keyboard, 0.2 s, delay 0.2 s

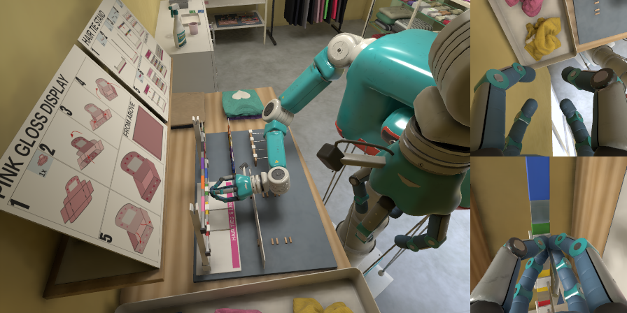R -89 709 521, -98 18 -5, 16 69 -70, 2, tips 0 -8 124, 8 0 124, 0 7 124, -8 0 123. L 179 309 176, 0 100 0, -57 0 82, 42, tips 0 28 123, 28 0 123, 0 -28 123, -28 0 123. Base. Camera 861, -2 72 69, 100 3 0

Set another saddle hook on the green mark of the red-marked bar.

R> z16 thumb 0 -5 0 index 5 0 0 middle 0 5 0 ring -4 0 0 L> x1
